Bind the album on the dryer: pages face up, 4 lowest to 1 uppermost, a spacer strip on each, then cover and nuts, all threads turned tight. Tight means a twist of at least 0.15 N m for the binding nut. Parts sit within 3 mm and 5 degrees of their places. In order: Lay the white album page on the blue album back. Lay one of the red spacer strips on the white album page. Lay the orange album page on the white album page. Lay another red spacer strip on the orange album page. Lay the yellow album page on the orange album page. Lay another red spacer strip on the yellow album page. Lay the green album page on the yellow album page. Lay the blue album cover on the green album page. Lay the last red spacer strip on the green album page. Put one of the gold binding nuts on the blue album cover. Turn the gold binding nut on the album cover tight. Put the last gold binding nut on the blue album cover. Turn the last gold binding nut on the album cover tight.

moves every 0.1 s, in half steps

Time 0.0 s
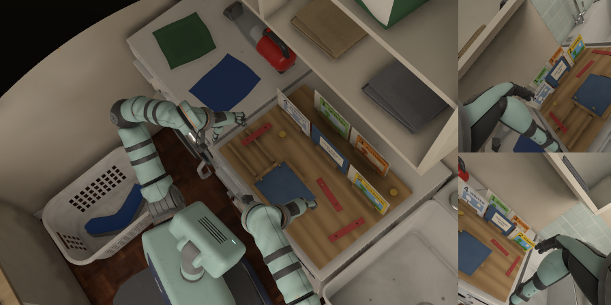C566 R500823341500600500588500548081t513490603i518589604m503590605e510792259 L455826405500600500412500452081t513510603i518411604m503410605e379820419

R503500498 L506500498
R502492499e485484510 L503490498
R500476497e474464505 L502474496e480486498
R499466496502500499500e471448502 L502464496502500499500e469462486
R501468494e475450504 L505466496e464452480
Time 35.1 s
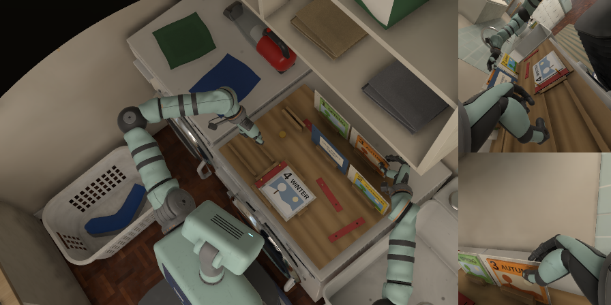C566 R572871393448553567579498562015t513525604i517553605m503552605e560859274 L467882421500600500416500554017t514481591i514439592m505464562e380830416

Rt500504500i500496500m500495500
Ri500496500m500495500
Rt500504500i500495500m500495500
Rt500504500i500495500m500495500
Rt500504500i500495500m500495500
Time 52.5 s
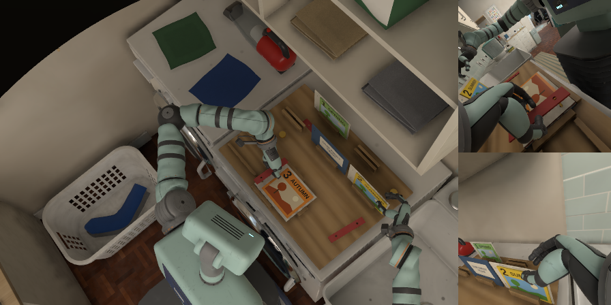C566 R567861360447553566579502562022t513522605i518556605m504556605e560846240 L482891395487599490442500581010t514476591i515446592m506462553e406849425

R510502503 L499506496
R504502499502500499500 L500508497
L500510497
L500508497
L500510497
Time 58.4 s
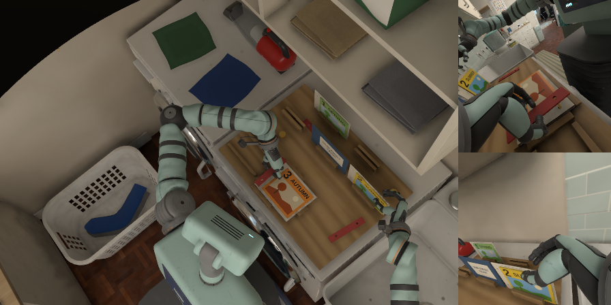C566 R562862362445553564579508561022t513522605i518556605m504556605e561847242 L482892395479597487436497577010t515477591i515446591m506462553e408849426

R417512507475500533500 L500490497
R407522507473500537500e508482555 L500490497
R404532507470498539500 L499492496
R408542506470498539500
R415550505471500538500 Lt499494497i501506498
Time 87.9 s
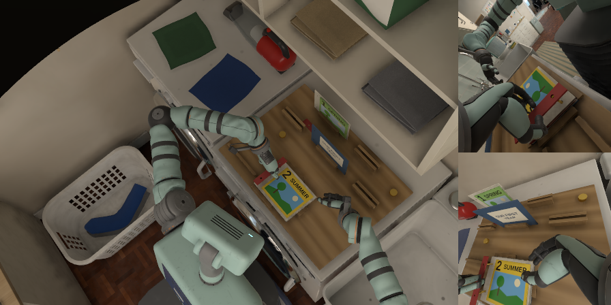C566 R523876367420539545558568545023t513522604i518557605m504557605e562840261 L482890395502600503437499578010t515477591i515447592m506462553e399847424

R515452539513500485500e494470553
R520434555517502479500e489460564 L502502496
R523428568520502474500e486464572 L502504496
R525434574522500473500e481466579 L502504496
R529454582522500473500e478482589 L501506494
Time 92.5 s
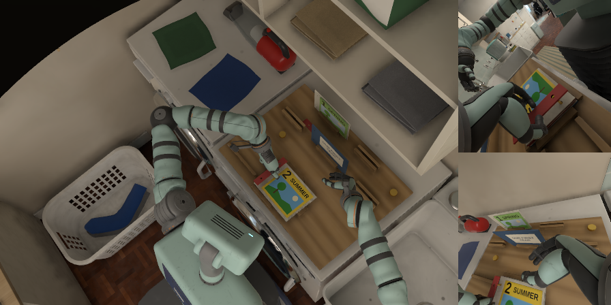C566 R528863381426546550568552552023t513522604i518557605m504557605e561833268 L482890395500600497439502580010t515477591i515447592m506462553e400848425

R527450580520500474500 L502502496
R531472588523502474500 L502504496
R532490592523502474500 L502506496
R533500597522502473500 L502508496
R534508598522502473500 L501508494
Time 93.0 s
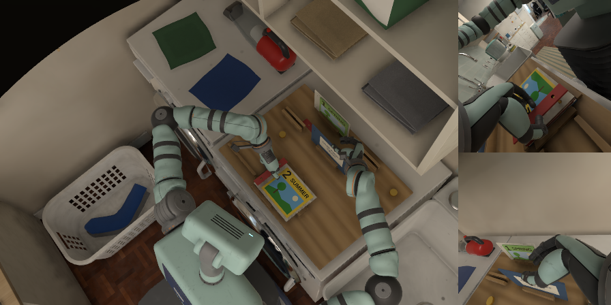C566 R537858407438552559577523560023t513522604i518557605m504557605e555833287 L482892395499600497440502580010t515477591i515447592m506462553e401849425

R533512594523502474500 L499506496
R529516582520502477500 L500506497
R523516565515502480500 L502504496
R515512542510502487500
R509508521508502494500
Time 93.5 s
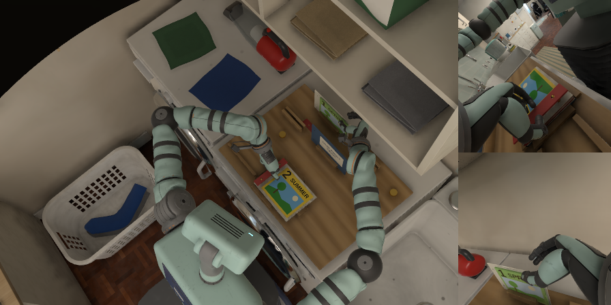C566 R544861426447554566579501562023t513522604i518557605m504557605e546840305 L482893395499600497440502580010t515477591i515447592m506462553e401850425

R505506509505502496500
R501504502503500498500
hold
hold
R499502493
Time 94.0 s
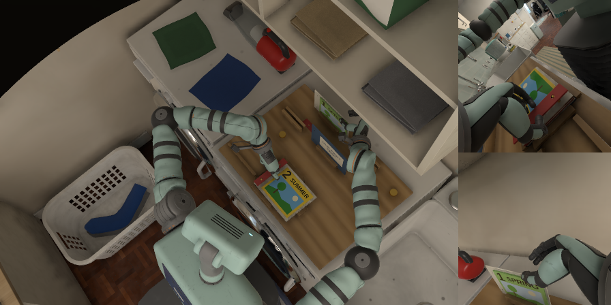C566 R544861428448553567579499562023t513522604i518557605m504557605e545841307 L482893395500600497440502580010t515477591i515447592m506462553e401850425

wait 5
R497500492
hold
R497500492
hold
hold
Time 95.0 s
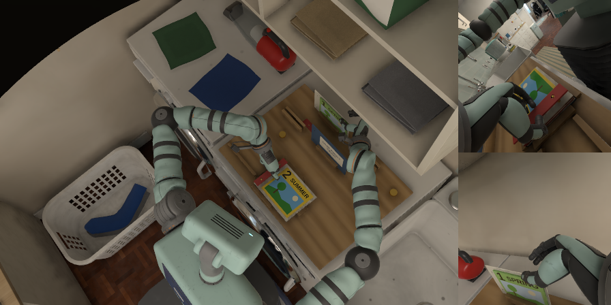C566 R544861428448553567579499562023t513522604i518557605m504557605e545841307 L482893395500600497440502580010t515477591i515447592m506462553e401850425

R498508494 L501506494
R497518492 L501510494501500502500
R497526492502502499500 L502512496
R498532494 L502514496503498500500t500495498i501504498
R498534494 L500510497t500498499i500501499
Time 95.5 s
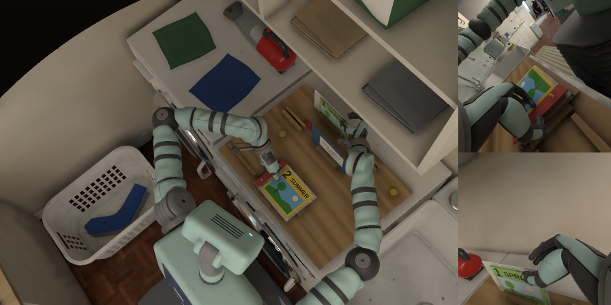C566 R544867428449553568579499561023t513522604i518557605m504557605e545844307 L482895395499600498439501580010t515477591i515447592m506462553e401851425

R497530492t500503500i500498500m500498500 L500504497t500501500i500499500
R495520494t500505500i500496500m500496500 Lt500502500
R495510494m500496500 Lt500503500i500498500
R497504492t500504500i500496500m500495500 Lt499506500i499493500m500501503
Rt500504500i500496500m500495500 L501498494t499504500i499494500m500500505
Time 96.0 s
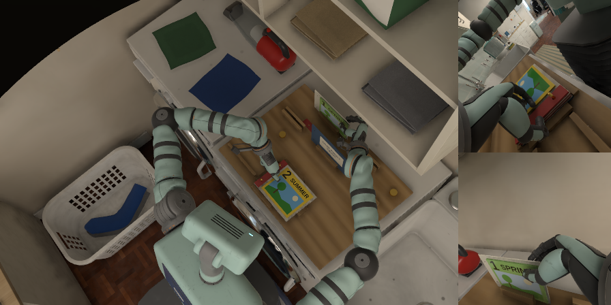C566 R544871428449553568579499561014t513526604i518553605m504552605e545846307 L482896395499600499439501579014t515480591i514444591m506462554e401851425

Rt500504500i500496500m500495500 L501486494m500500505
Rt500504500i500496500m500495500 L500472497m500500505
Rt500504500i500496500m500495500 L497464505500498500500t500499500m500501504
Rt500504500i500495500m500495500 L487464515500494500500m500501504
Rt500499500i500495500m499500500 L472474535501488502500
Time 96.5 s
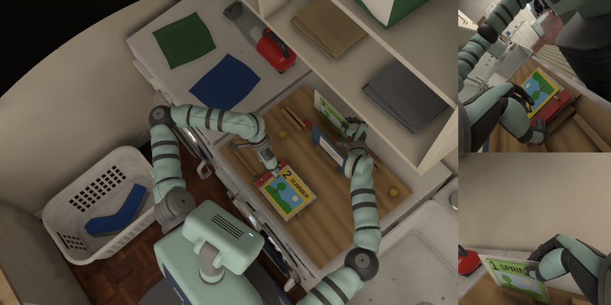C566 R544871428449553568579499561004t513530605i518547605m504546606e545846307 L480888397499600499437501578018t514482591i514440592m506463561e398846424

Ri500495500m500501499 L460482552501482502500
R495494494t501513496i500494498m500495498 L453488560500480500500
R497486492t502524490i499488494m501491496 L450490562502480499500
R498470494t504531485i498483490m501489495 L450488562503480500500
R498458491 L453488560503478500500
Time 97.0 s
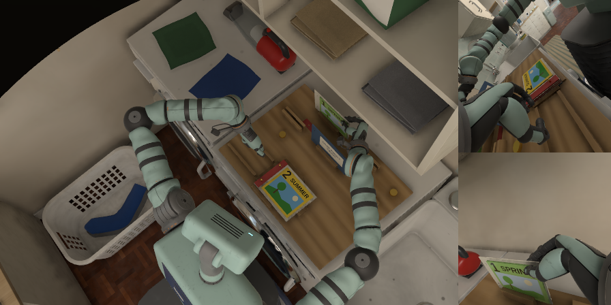C566 R544868428449553568579499561000t513532604i518545605m505545605e545844307 L467884414500600499424500565017t514481591i514439592m506464562e382834417

R497444490i498482490m500489494 L458490556501480502500
R494432487498500501500 L461490551501484502500
R489422483497500505500i498483491 L473494537503488500500
R486414478495500509500 L483496521502492499500
R483410472491500512500 L492498509500496500500
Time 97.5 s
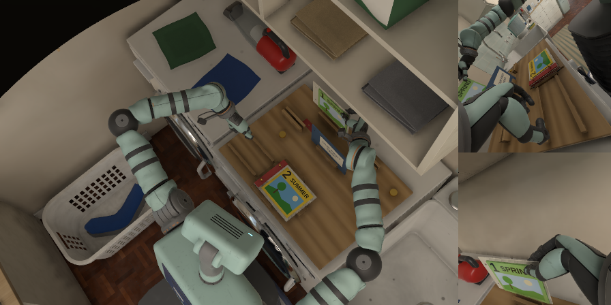C566 R542849425447553566579503561000t513532604i517544605m507545605e545833305 L458882426501600500416500554017t514481591i514439592m506464562e375824411

R478412466490500513500 L497500502501498502500
R472430458485500520500 L500500500
R466452453480500526500
R459474448475500530500 L502500496
R457494442473500534500
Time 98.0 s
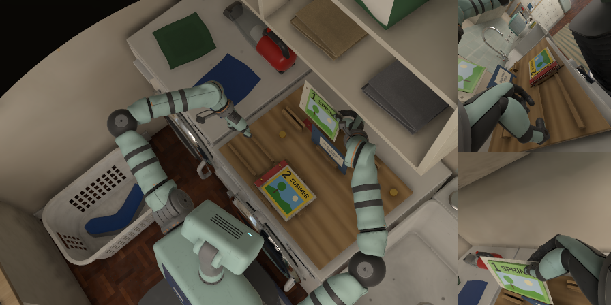C566 R534832415437551558576529558000t513532604i517544605m507545605e545821299 L457882427500600500415500553017t514481591i514439592m506464562e375824411

R459514441470502536500
R461528444468500538500t505529485m497488494
R464540447468500538500
R468550449470500539500
R469554451470500539500
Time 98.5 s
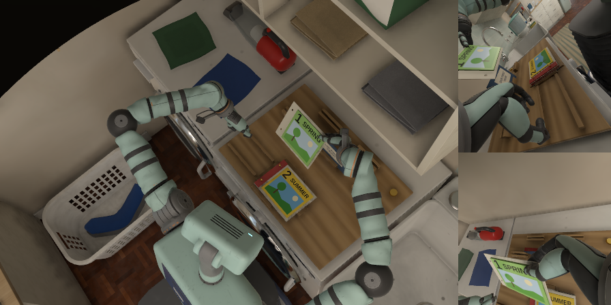C566 R523839400421541546560568543000t514532605i516544605m506544605e550822293 L457882427500600500415500553017t514481591i514439592m506464562e375824411

R469554451467500539500
R469554451468500538500
R472554451470500536500
R477558455473500534500
R483560460477500529500
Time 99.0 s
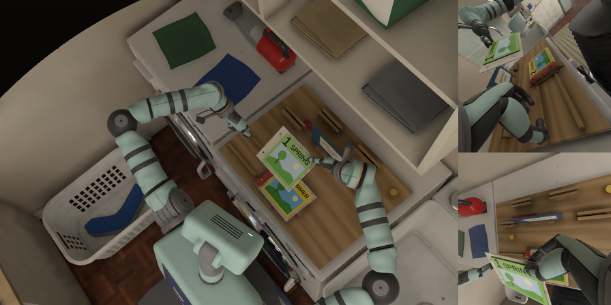C566 R514853388410523537532593519000t514532605i516544605m506544605e554831289 L457882427500600500415500553017t514481591i514439592m506464562e375824411

R491562466482500522500
R498562471486500518500
R500562474490500516500
R501560476488500514500
R500558474488500514500
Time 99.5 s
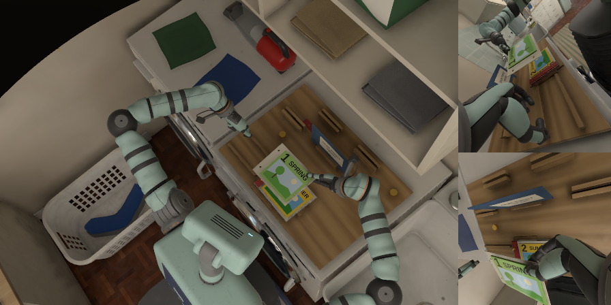C566 R513869381407512535515599506000t514532605i516544605m506544605e557843286 L457882427500600500415500553017t514481591i514439592m506464562e375824411

R500558474488500514500
R501550479491500512500
R501540482492500509500
R500530487495500507500
R500520490497500505500
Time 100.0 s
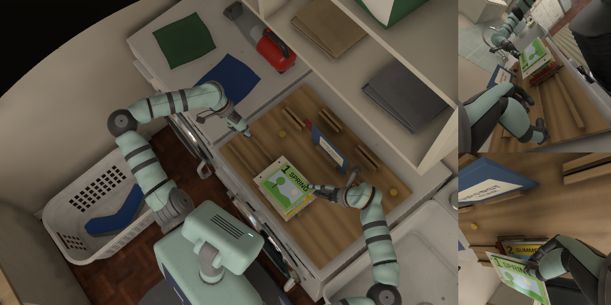C566 R514881376406505534505600497000t514532605i516544605m506544605e558851284 L457882427500600500415500553017t514481591i514439592m506464562e375824411

R501512492
R501506494
Rm498488493
R499502496
Ri500483491m499489494
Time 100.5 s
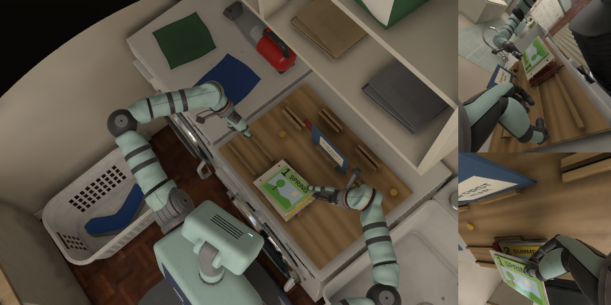C566 R514883376406505534504600496000t514532605i516545605m503543604e558852283 L457882427500600500415500553017t514481591i514439592m506464562e375824411

Rt504530484m501494497
Rm502496498
hold
Rt503529485m501492496
R500498497
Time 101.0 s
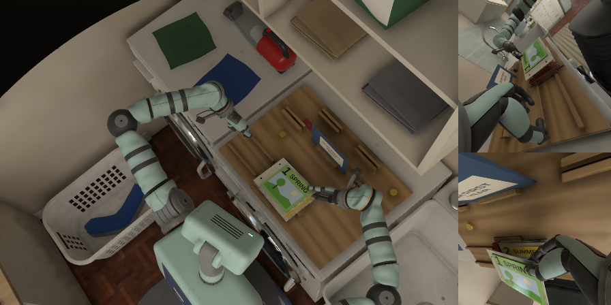C566 R514883376406505534504600496000t514533604i517546605m504545605e558852283 L457882427500600500415500553017t514481591i514439592m506464562e375824411

R500494497
R499494496
R499496496503502500500
R500502497507504499500
R500508500509504498500
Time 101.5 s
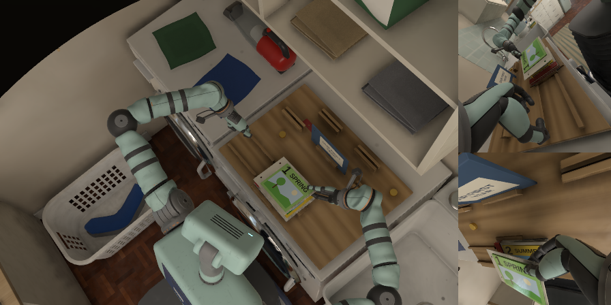C566 R514882376407504536504600499000t514533604i517545605m503545605e558852282 L457882427500600500415500553017t514481591i514439592m506464562e375824411

R500510500509504498500
R500508497506504498500
hold
R499502496
R499504498
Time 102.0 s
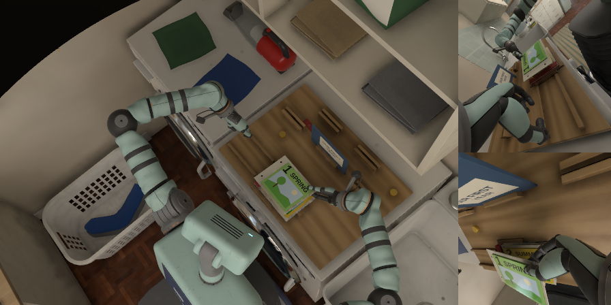C566 R514883376408504538506600503000t514533604i517545605m503545605e559853281 L457882427500600500415500553017t514481591i514439592m506464562e375824411

R499508498499500498500
R500510497496500498500
R500510497495500497500
R498510497t502528485
R498508497499500498500
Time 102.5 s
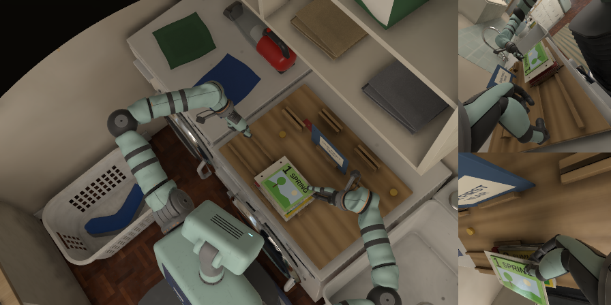C566 R513886377408507538508600500000t514533604i517545605m503545605e558853282 L457882427500600500415500553017t514481591i514439592m506464562e375824411

R499504496499500498500
hold
hold
R500496497
R500492497
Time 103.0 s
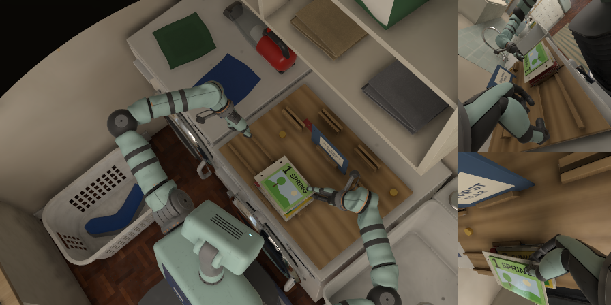C566 R513886377408508538509600499000t513533604i517545605m503545605e558853282 L457882427500600500415500553017t514481591i514439592m506464562e375824411

R500486497501498502500t502528486m501490495
R501484494
R502488493501496504500
R502492493502492506500i499483492m499488494
R501496494502494506500
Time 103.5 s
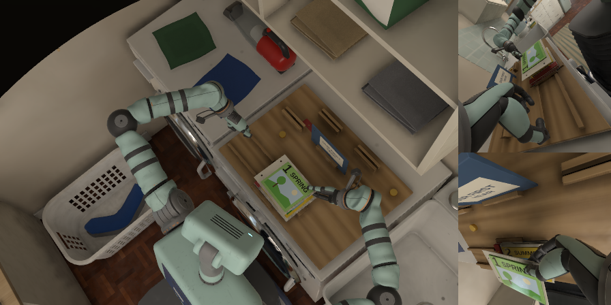C566 R514883376406506535506600500000t513532604i517545605m504545605e558852283 L457882427500600500415500553017t514481591i514439592m506464562e375824411

R502498496
R502500496501498502500m501492496
hold
hold
R498504497
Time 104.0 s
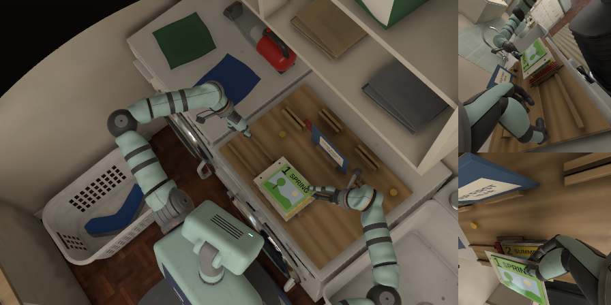C566 R514882376406504533504600501000t513532604i517545605m502544605e558852283 L457882427500600500415500553017t514481591i514439592m506464562e375824411

R498508497499502498500
R499508498496502498500
R499506498496500498500
hold
R499504496
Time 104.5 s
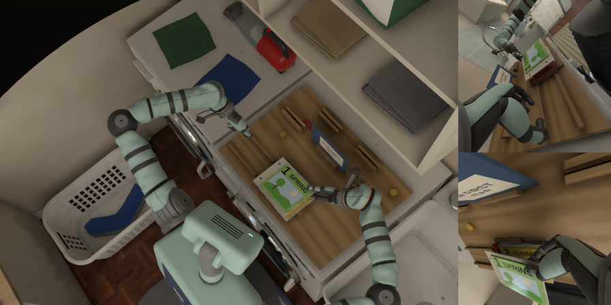C566 R514884376406506534506600498000t513532604i517545605m502544605e558852284 L457882427500600500415500553017t514481591i514439592m506464562e375824411

R499506496499500498500
R500508497498500497500
R500508497498500497500
R500510497496500498500
R499508498496500498500
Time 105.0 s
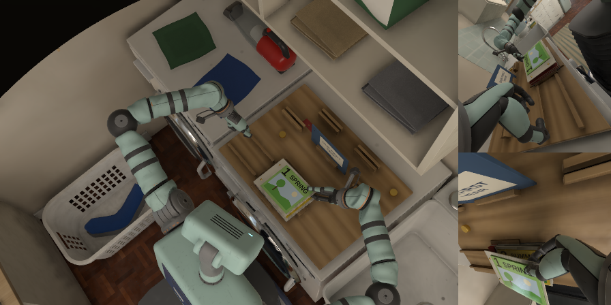C566 R514886376406509533508600496000t513532604i517545605m502544605e557852285 L457882427500600500415500553017t514481591i514439592m506464562e375824411

R499506498
R499504496
hold
hold
Rt501528486m502491495
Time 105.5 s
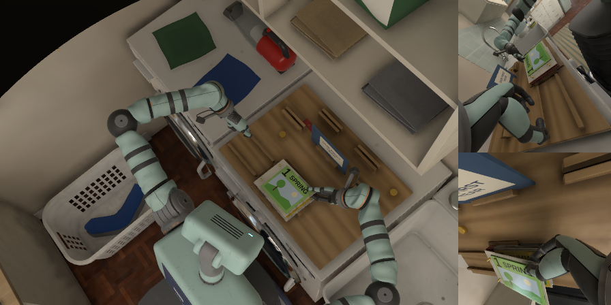C566 R514887376406510533509599495000t513532604i517545605m502544605e557852285 L457882427500600500415500553017t514481591i514439592m506464562e375824411

R499500496499500498500 L503500495
R499500496498500494500 L510502487500504500500
R500500497499500488500 L520506474500508500500
R500500497495500481500e488464533 L537512453500514500500
R499500496492500471500t501521490i499487494m501492496 L550516438500520500500
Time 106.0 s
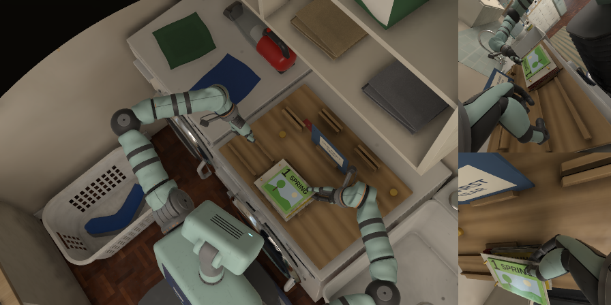C566 R514887376407519533518598492000t512533604i517545605m502545605e557848286 L461883422500600501419500558017t514481591i514439592m506464562e377829414

R499500496490500467500t500507498i500495499m501497499 L558518431498524501500e544558537
R498500497490500467500t500499500i500501500m500500499 L560518427498526501500
R498502497490500465500t500498500m500501499 L560518427499526498500
R498504497490500465500t500498500i500501499m500501499 L554520432499522498500
R496502495491498466500t500498500i500502500m500502500 L539522449500516500500
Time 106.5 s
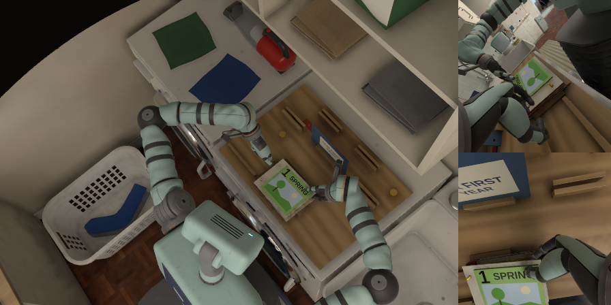C566 R514889376419550529548586483005t512530604i517548606m502548605e554834292 L477889404499600500434500575017t514481591i514439592m506464562e393844423

R499502496492500471500t501495500i500505500m500506500 L525524467500510500500
R499502496494500479500t501491500i500509500m500509500 L511526481499506498500
R501504494496500488500t501493500i500506500m501507500 L504526492
R507504492499498496500t500497500 L502518496
R511504491502498499500 L502510496
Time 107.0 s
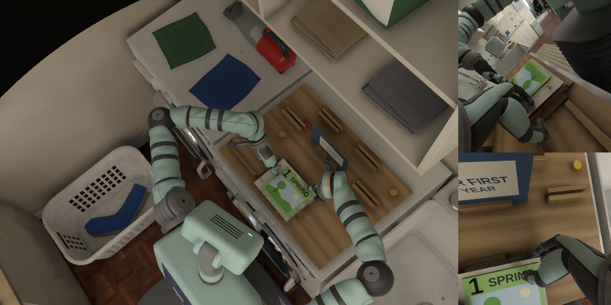C566 R514890376428565526561576480021t513522605i517556606m503557606e551828295 L480895400500600499438501579017t514481591i514440592m506464562e398849424

R515506490m500499500
R517508489502498499500
R517508489503498498500
R515508490
R511506491503498500500 L500494497
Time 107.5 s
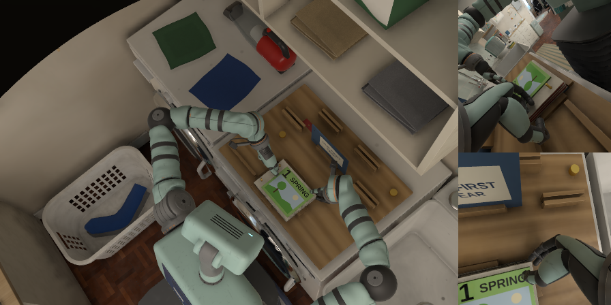C566 R519891374429565526563576482021t512523605i517556606m503556606e552829292 L480895400500600499438501579017t514481591i514440591m506464562e398850424

R508502494503498500500 L500484497
R506494498506498498500 L502472496
R506484501511496494500t500499500i500501500m500501500 L502464496
R505470503520492487500 L501468494
R511456507529490482500 L501478494
